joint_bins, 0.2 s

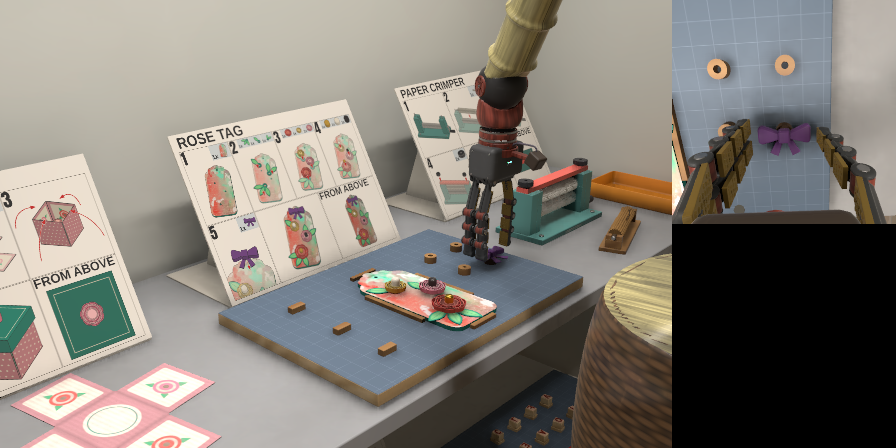R joints 24 25 35 87 1 32 -27, 555 -234 62, 1 1 -100, 3 -100 -1, 74. Torso joints 259. Camera -247 859 582, 70 -63 -34, -67 -74 -1

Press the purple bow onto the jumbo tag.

128 128 129 128 129 126 126 144 128
